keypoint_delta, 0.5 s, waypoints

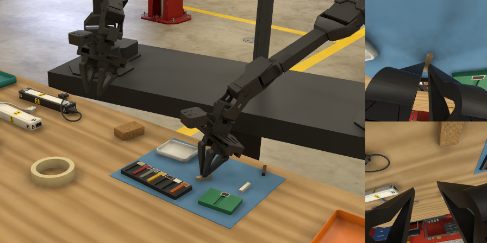R -218 534 1316, -25 91 -34, 78 -2 -62, 40. L 67 638 1087, -35 92 -17, 46 1 -89, 6. Camera 657, 1 43 91, 100 -3 0

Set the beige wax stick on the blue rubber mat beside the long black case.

R500500500504500497496500503 L490484502501500503505500491
